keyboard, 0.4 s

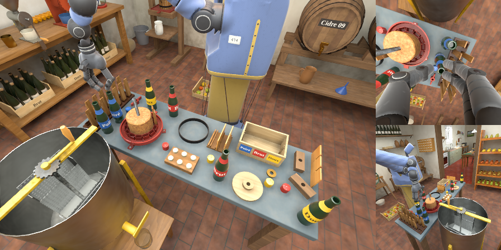R -404 539 723, -1 100 1, -98 -1 21, 19, tips 0 -22 177, 15 20 178, -15 20 178. Base. Camera 824, 1 75 66, 100 -1 0

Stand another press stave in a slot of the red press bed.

> a79 f51 w14 e9 x1
